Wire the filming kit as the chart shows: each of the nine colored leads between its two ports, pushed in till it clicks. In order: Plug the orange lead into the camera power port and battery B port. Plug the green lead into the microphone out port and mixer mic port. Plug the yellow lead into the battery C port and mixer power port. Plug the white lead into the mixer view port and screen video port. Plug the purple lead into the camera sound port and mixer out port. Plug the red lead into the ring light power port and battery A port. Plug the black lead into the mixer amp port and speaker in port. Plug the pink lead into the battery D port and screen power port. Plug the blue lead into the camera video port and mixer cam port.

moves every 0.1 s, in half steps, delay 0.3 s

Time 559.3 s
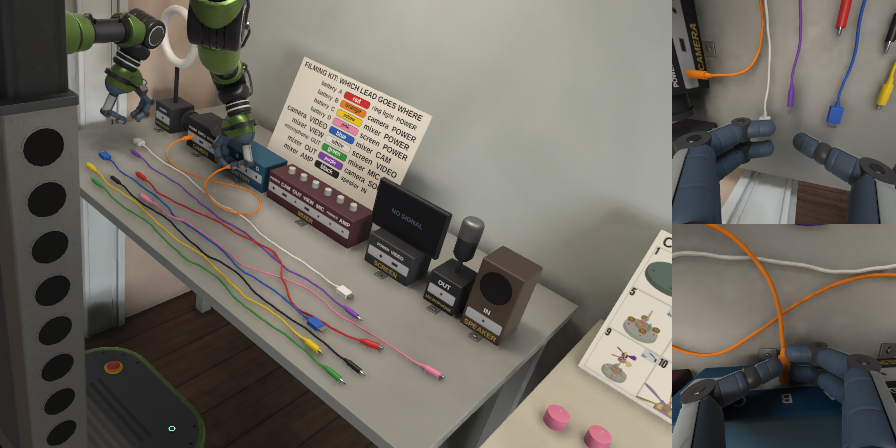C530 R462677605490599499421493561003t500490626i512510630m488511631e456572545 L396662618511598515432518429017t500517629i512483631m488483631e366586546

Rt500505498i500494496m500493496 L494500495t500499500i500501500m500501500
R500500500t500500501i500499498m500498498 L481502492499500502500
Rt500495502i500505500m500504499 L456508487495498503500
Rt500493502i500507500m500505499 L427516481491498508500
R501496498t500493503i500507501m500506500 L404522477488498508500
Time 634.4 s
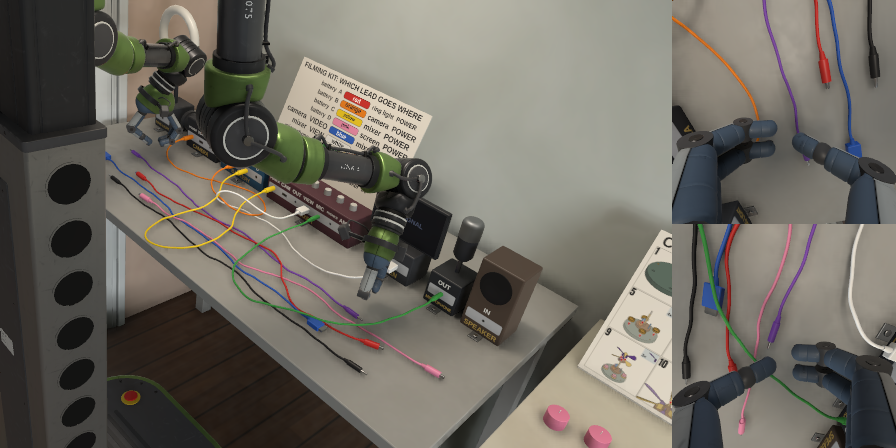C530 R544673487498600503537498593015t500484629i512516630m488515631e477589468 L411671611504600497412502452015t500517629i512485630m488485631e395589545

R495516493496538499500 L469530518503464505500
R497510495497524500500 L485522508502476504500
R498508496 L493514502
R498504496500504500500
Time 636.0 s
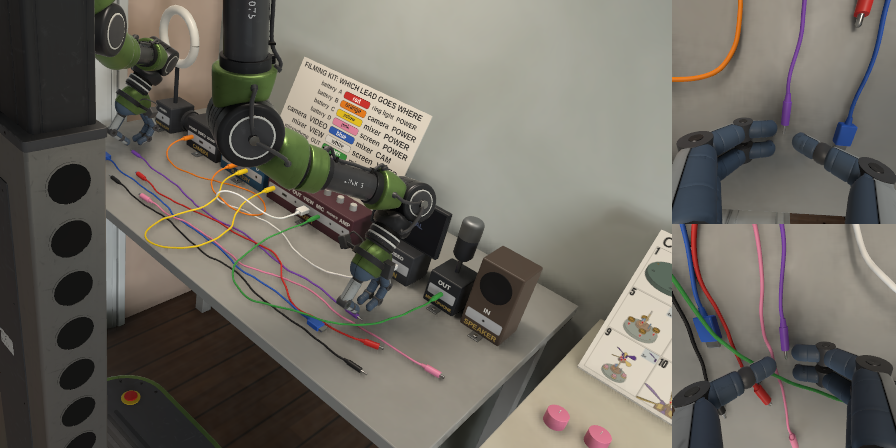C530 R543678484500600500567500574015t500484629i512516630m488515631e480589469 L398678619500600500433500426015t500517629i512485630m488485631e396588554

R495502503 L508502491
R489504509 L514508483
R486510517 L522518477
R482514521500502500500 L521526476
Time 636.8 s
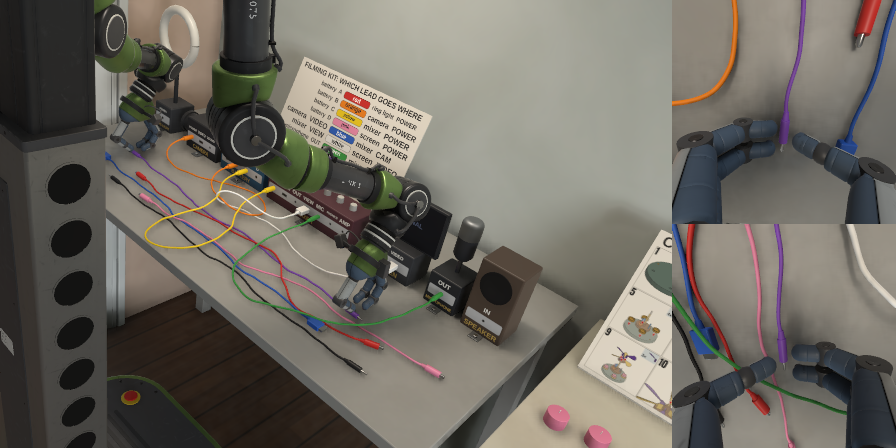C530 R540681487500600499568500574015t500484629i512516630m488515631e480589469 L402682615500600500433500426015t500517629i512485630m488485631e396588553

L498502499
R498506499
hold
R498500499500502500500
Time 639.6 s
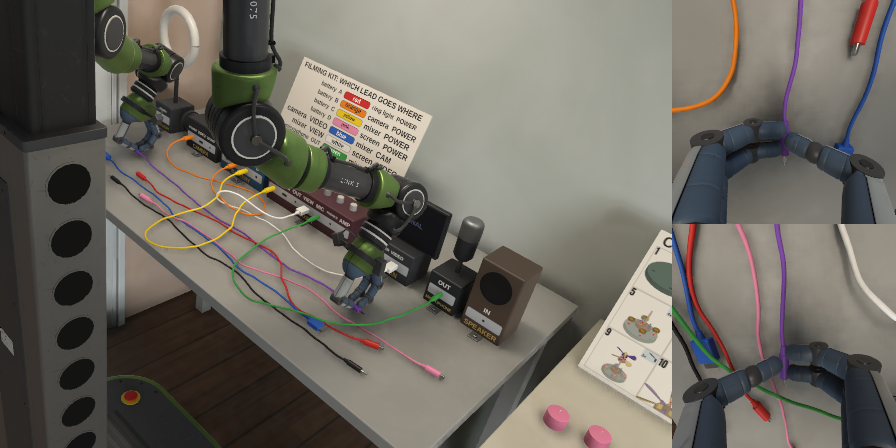C530 R539679488500600499568500573003t500490629i512510631m488510631e480589469 L402679615501600500433500426000t500509628i512495629m488491631e396588551

Li500502499
Lt500494497i500502499m500507496
L497498500t500497499i500501500m500504498
L494494500t500501500i500499501m500501500
L489492507t500502500i500497501m500499500
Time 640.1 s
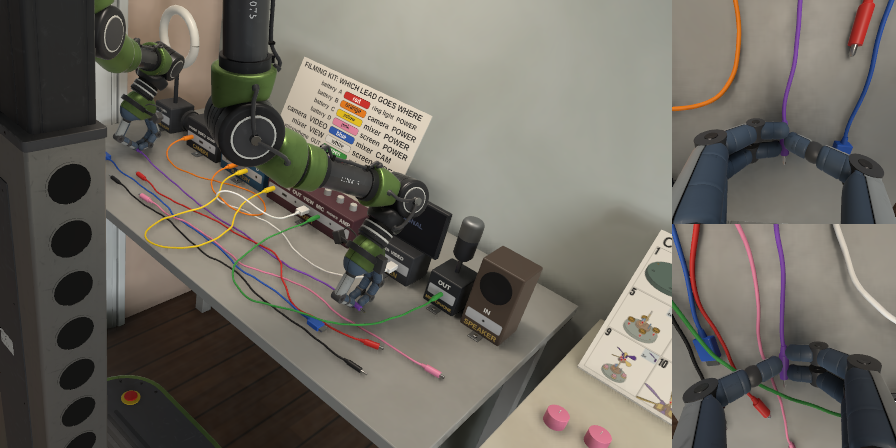C530 R540679488500600499568501573003t500490629i512510631m488510631e480589469 L402679615500600500433500426000t500508629i512497628m488491631e396588551

L484490513t500504499i500496500m500497499
L481492516t500507500i500490501m500493500
L484496513i500491501m500494500
L488500508t500504501i500492501m500496500
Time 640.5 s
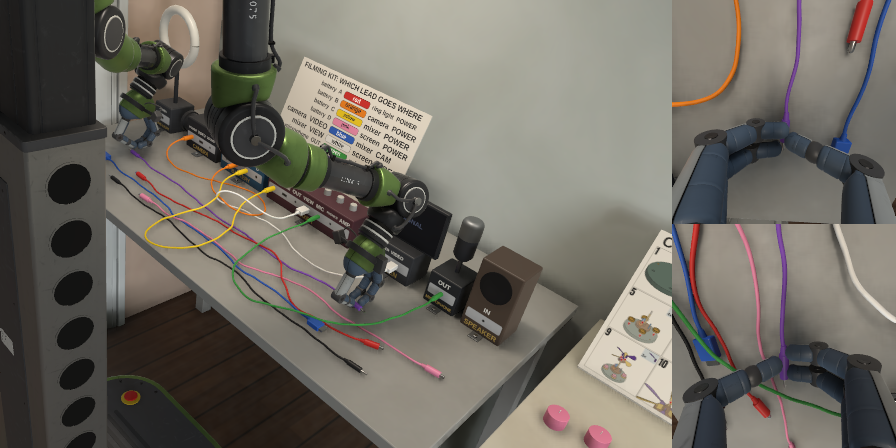C530 R540679488500600499568500573003t500490629i512510631m488510631e480589469 L400678617501600500433500426002t500511628i512494629m488490631e396588552

L492502506i500496501
hold
L496500502
hold
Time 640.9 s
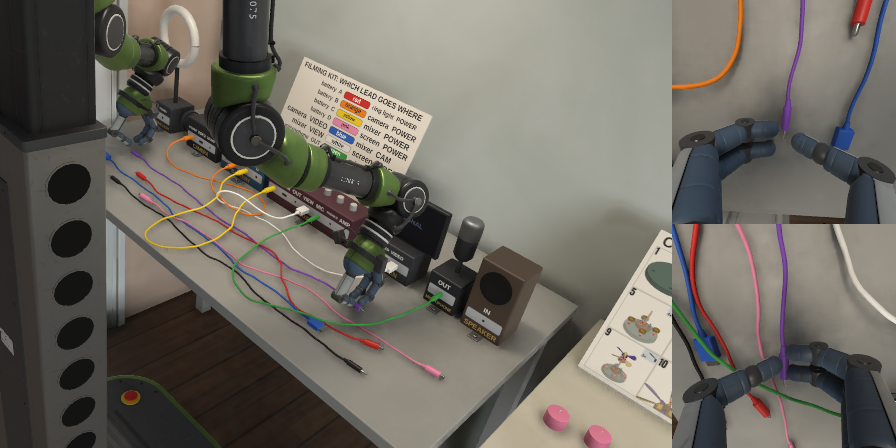C530 R540679488500600499568500573003t500490629i512510631m488510631e480589469 L398678619501600500433500426014t500516629i512485630m488485631e396588553

hold
Rt500504499i500495497m500496498
hold
hold
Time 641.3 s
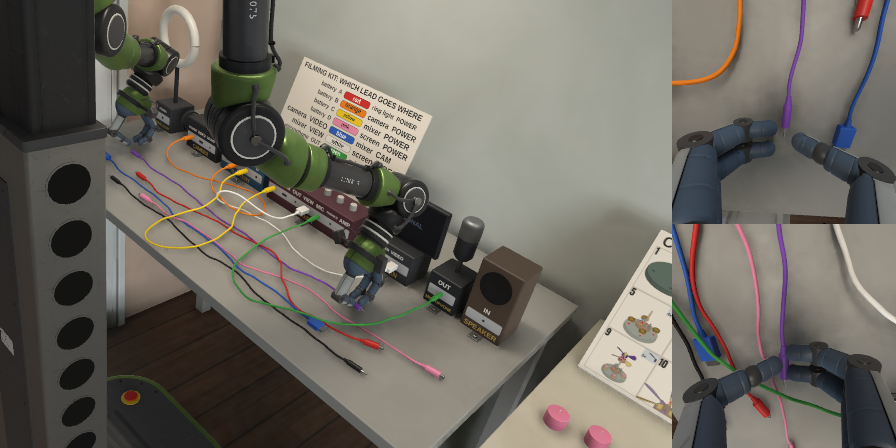C530 R540679488500600499568500573003t500490629i512510631m488510631e480589469 L398678619501600500433500426014t500516629i512485630m488485631e396588554

L505504491
Rt500505497i500494497m500495498 L511508483
L516518477
Rt500507496i500494496m500494497 L518526479
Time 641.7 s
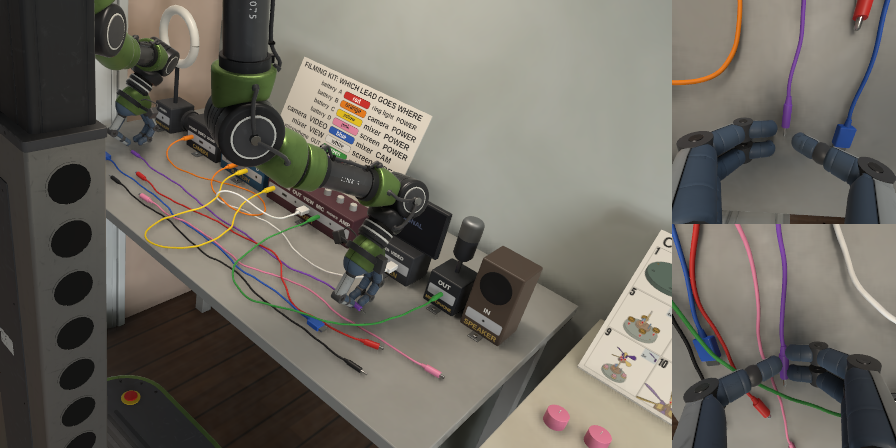C530 R540679488500600499568500573003t500490630i512510631m488510631e480589469 L398678619500600500433500426014t500516629i512485630m488485631e396588554

L513528485
Rt500507496i500493496m500493496 L508522491
L501512496
Rt500508495i500492495 L500506497
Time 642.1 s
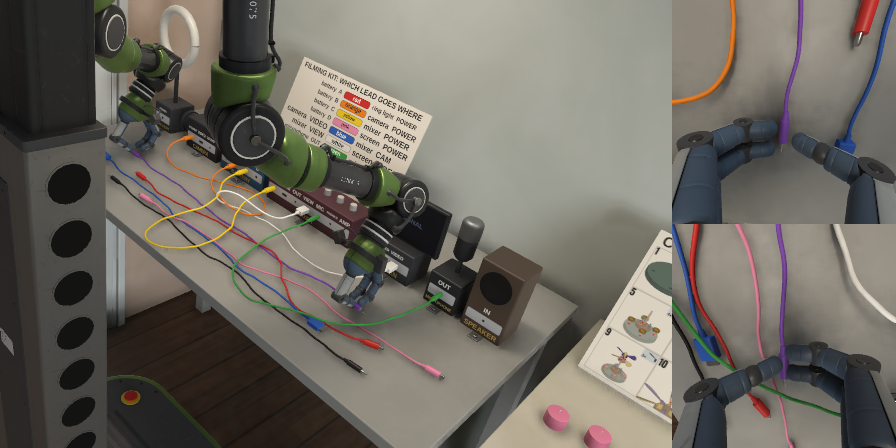C530 R540679488500600499568500573002t500490630i512510631m488509631e480589469 L401682615500600500433500426014t500516629i512485630m488485631e396588553

L498502499
Rt500509495i500491495m500492495
hold
Rt500509495i500490494m500491495 Lt500496500i500504500m500504500
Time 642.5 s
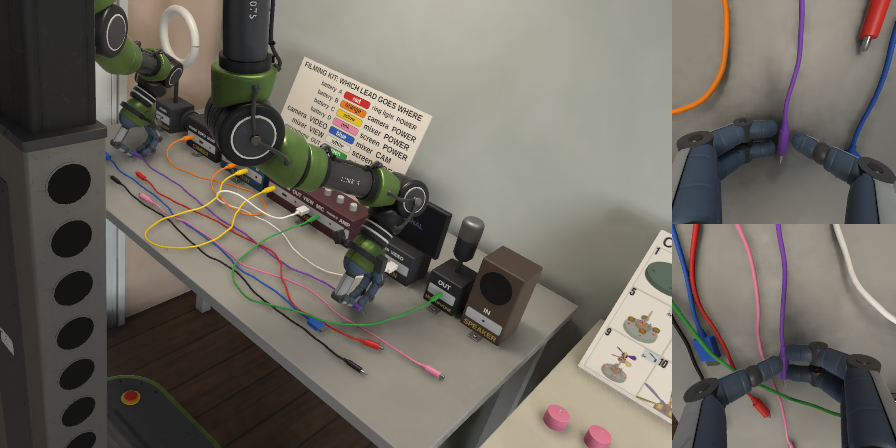C530 R540679488500600499568500573002t500491629i512510631m488509631e480589469 L402684615500600500433500426014t500516629i512485630m488485631e396588553

Lt500495500m500505500
Rt500510494i500489493m500490494 Li500505500m500505500
Lt500495500i500505500m500505500
L498500499t500495500i500505500m500505500
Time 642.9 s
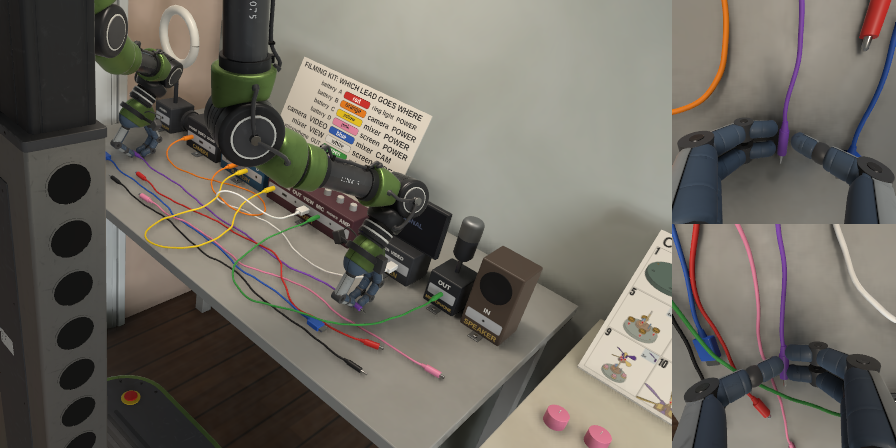C530 R540679488500600499568500573001t500491629i512510631m488509631e480589469 L402684615500600500433500426007t500512629i512488630m488488631e396588554

Rt500511493i500488492m500489493 Lt500499500i500500499m500501500
Lt500494495i500505496m500505496
Lt500488490i500510493m500510493
Rt500512493i500487491m500488492 Lt500484486i500514491m500514490
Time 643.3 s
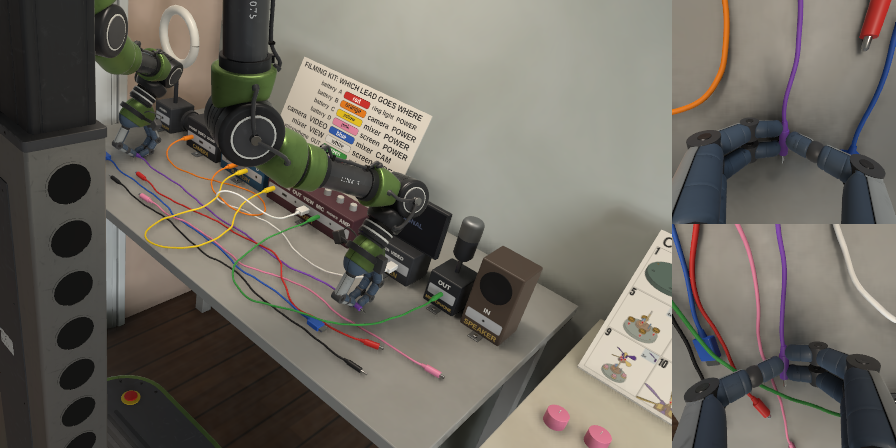C530 R540679488500600499568500573001t500492628i512510631m488509631e480589469 L402684615500600500433500426004t500511630i512490631m488490632e396588554

Rt500513491i500488493 Lt500486489m500513492
Lt500487492i500515491m500514492
Rt500514490i500487492m500487492
hold
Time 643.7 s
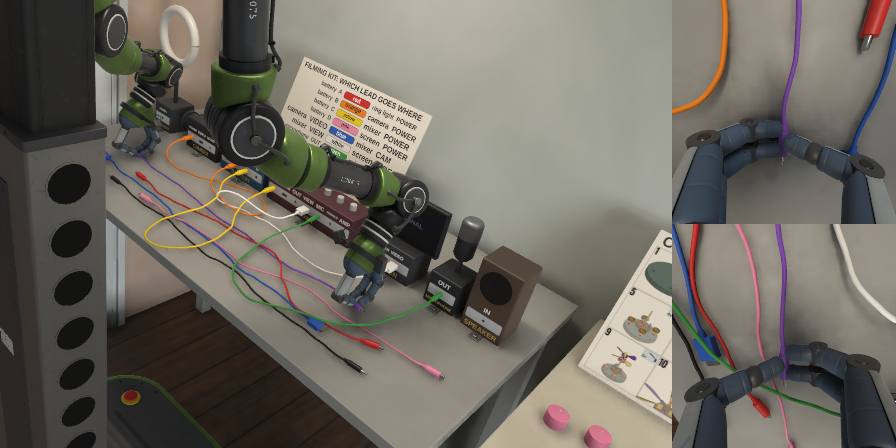C530 R540679488500600499568500573000t500492628i512510631m488509631e480589469 L401684615500600500433500426000t500508626i512490630m488490630e396588554

L498496499m500514491
Rt500515490i500486491m500486491 L498492499
L498486499
L498480499
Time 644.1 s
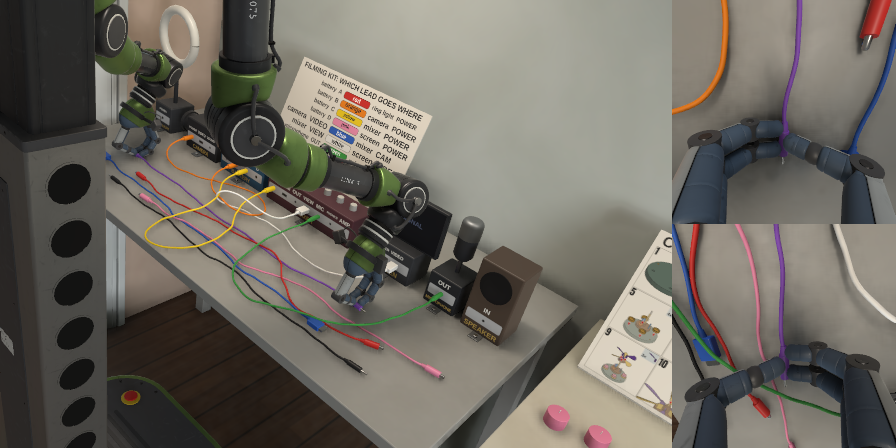C530 R540679488500600499568500573000t500492627i512509632m488509631e480589469 L401684615500600500433500426000t500508627i512491631m488491631e396588554

Rt500515489i500485490m500485490 L500476500
L500474497
hold
Lt500488493i500515489
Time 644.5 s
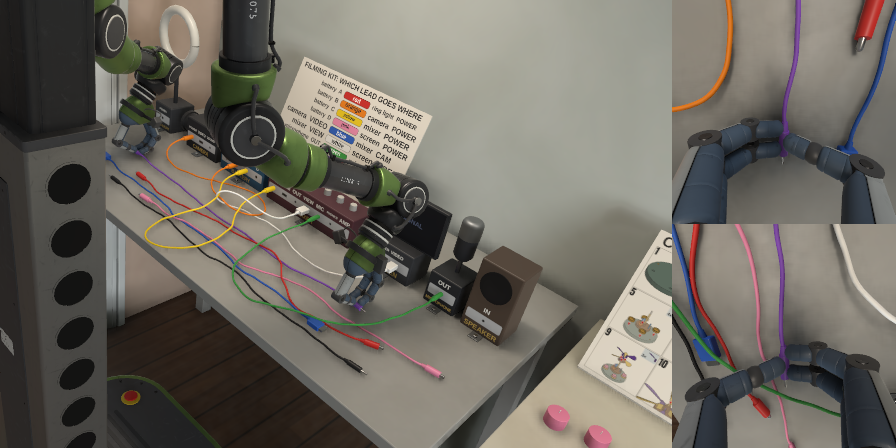C530 R540679488500600499568500573000t500493627i512509632m488509631e480589469 L401680615501600500433500426000t500508627i512491631m488491631e396588552

hold
hold
R493494505500490500500 L501494498500510500500
R488488514500480500500 L506490500500518500500
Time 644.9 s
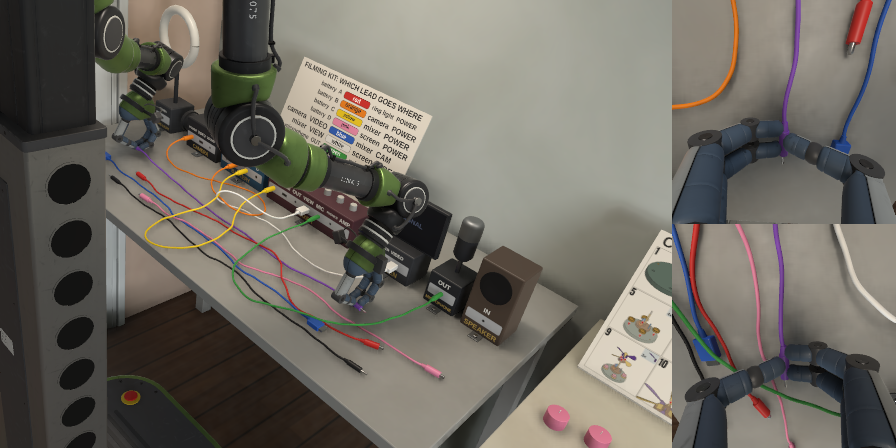C530 R540679488500600499568500573000t500493627i512509632m488509631e480589469 L401679615500600500433500426000t500508627i512491631m488491631e396588551

R477476528498470499500 L511482496500528500500
R465466541500464497500 L517476496501534498500
R458462551502460494500 L521472494500536497500
R454462558505458491500 L522472495500538497500
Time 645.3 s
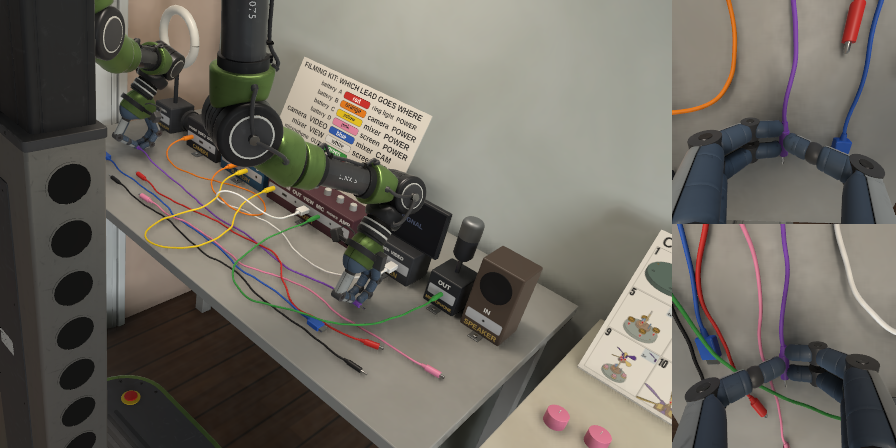C530 R538677491500600499559501580000t500493627i512509632m488509631e478589468 L403677615500600500425500434000t500508627i512491631m488491631e396588550

R453468559506458492500 L525472495500538497500
R451472561505458494500 L525472495500538497500
R453476562504458495500 L528472495500538497500t500488494i500515488m500514490
R452480564504458495500 L528474495501538498500
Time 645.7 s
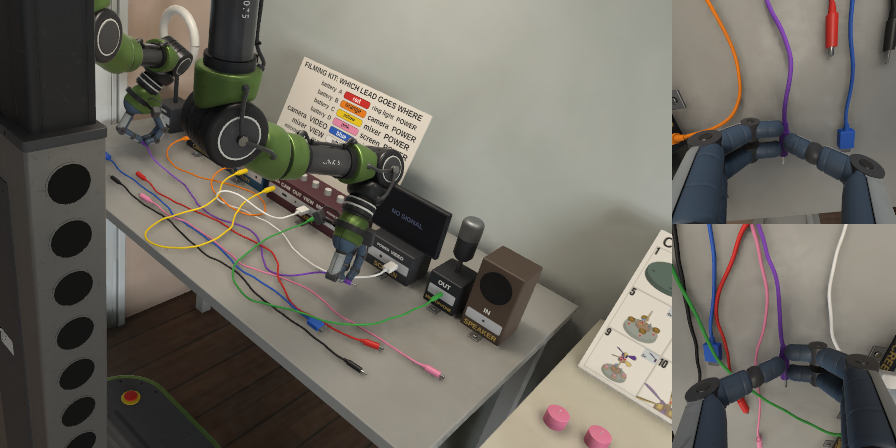C530 R530671501505600501538497592000t500493627i512509632m488509631e472589464 L407673614502600499412501452000t500508627i512491631m488491631e395589546

R452486564503458497500 L529478493501538498500
R450490565503460497500 L529480493501536498500
R449492564501460498500 L532482493500536497500
R449492567500460500500 L535486493498538499500
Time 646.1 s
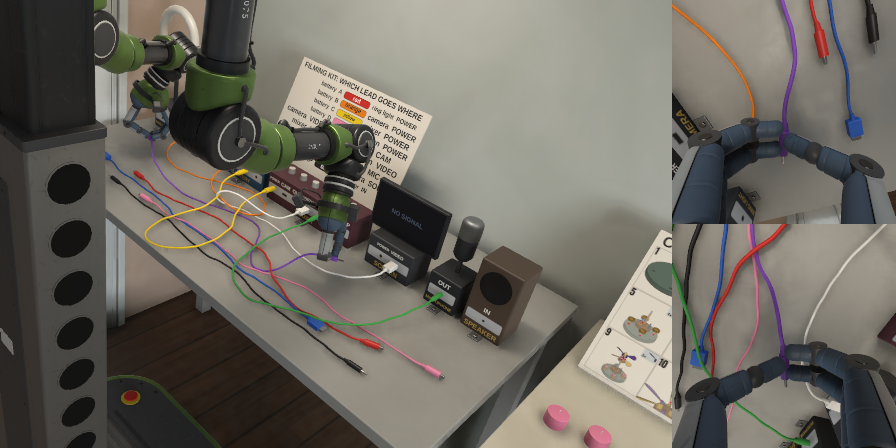C530 R523668511507600504517495598000t500493627i512509632m488509631e471588461 L411669614503600499405502470000t500508627i512491631m488491631e394589543

R450494565500458500500 L535490493498538499500
R450496565499458502500 L536494494500538497500t500489495i500516487
R450498565497460500500 L536498494500538497500
R449496567497460500500 L536502491500538497500
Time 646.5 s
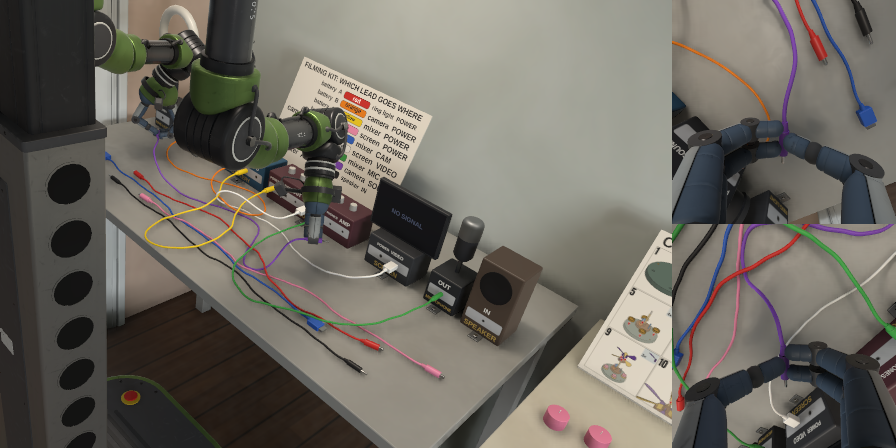C530 R515666522507600505493495600000t500493627i512509632m488509631e473589462 L417666613503600498400503491000t500508627i512491631m488491631e394589541

R449498567496460499500 L535504493500538497500
R450500565494462500500 L535508493500536497500
R450504565490462499500 L534512497500536497500
R449506567490464499500 L533516501500538497500
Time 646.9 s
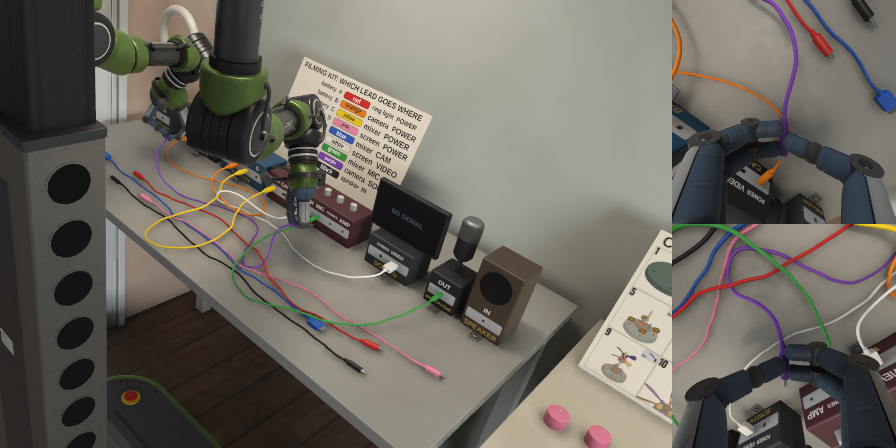C530 R506666534506600504470498595000t500493627i512509632m488510631e475589467 L423666612504600497401504513000t500508627i512491631m488491631e393589541

R452508569486466498500 L532518506500538497500
R455512569483468499500 L529518509500538497500
R466518571481468497500 L527520512500538497500
R478526570483468496500 L527520515503538497500t500490495i500516485
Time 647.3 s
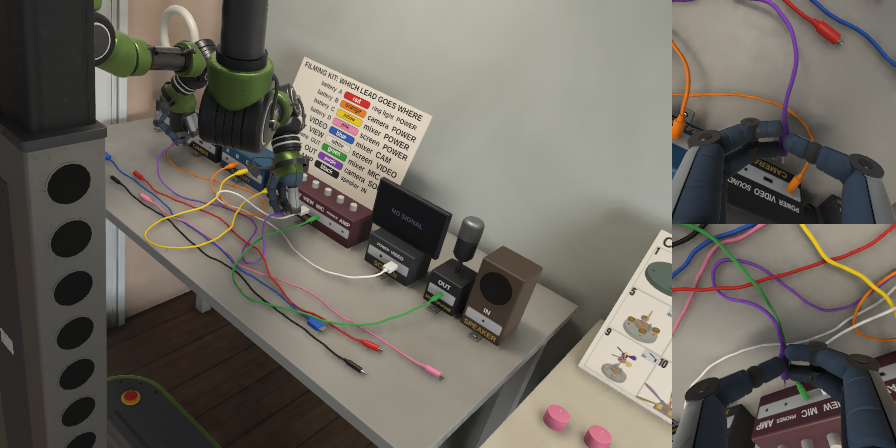C530 R498667545507600499450504587000t500493627i512509632m488510631e476588478 L429669612504600496406505535000t500508627i512491631m488491631e394589541

R497530563487466497500 L526520516503538497500
R510530550491466498500 L526518516503536497500
R517524538496466499500 L523516516500534497500
R518518528498470499500 L521512515500528497500
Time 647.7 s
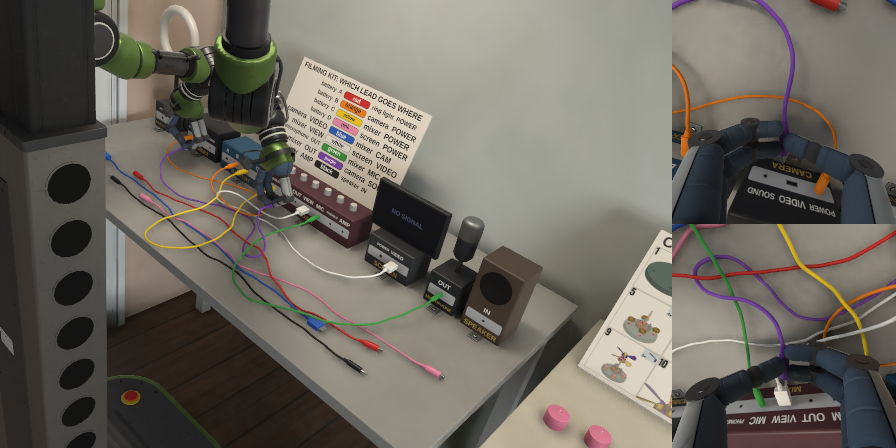C530 R494672557510599490435514575000t500493627i512509632m488510631e476584497 L434673615504600495417506555000t500508627i512491631m488491631e395589543

R515512520500480500500 L517508511500518500500
R511506512 L511504509
R509502508 L506502505500504500500
R506500505 L505500504
